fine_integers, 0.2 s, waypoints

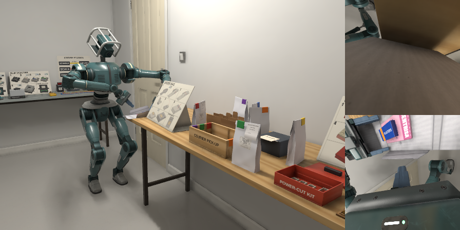R 367 75 66, 4 71 -70, -5 -70 -71, 0. L 467 200 17, -4 -58 -82, 100 -7 0, 83. Base. Camera 2108 -826 435, -78 58 -22, 60 80 0
36711,7527,6570,-23494,832,-266,0,46727,19978,1658,19461,18059,-6163,8258,0,0,0

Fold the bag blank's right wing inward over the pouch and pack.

36536,9466,6084,-23484,831,-261,0,46702,20070,770,19511,18112,-6130,8256,3,0,-2
